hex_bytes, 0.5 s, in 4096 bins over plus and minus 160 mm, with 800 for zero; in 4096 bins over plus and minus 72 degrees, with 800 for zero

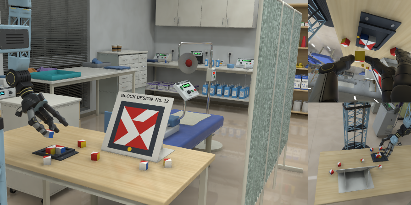R -462 440 1483, 54 78 -32, 35 14 93, 26, tips 0 -26 176, 30 106 171, 0 24 178, -30 105 171. Camera 559, 1 20 98, 100 -3 0

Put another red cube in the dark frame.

A5086C89B7AA7288F5ED1800800800800800800800800800800800800
